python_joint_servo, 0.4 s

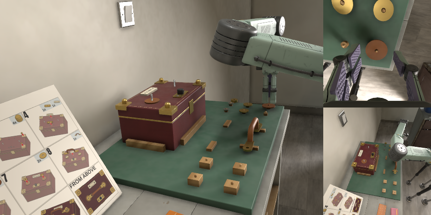R joints -30 106 80 129 71 88 69, 512 -219 868, 0 0 -100, 19 -98 0, 59. Torso joints 591. Camera 333 851 1223, 48 -81 -34, -87 -48 -8
arm.servo_j([-0.524, 1.856, 1.390, 2.247, 1.237, 1.529, 1.204])
arm.gripper.move(0.059)
torso.move(0.591)

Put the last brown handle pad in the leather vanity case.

arm.servo_j([-0.522, 1.832, 1.445, 2.267, 1.291, 1.498, 1.194])
